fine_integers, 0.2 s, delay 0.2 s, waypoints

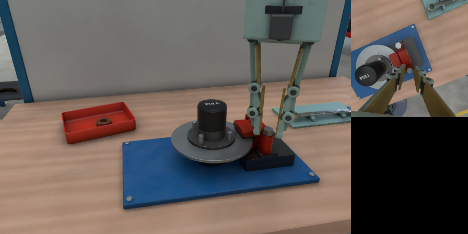R 609 -560 109, 0 0 -100, -51 -86 0, 28. Camera 144 -305 372, 89 -14 -44, -16 -99 -3
60908,-56004,10921,30303,-8275,-18,2825

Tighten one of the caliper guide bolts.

60933,-55966,11027,30940,-5422,-18,2825
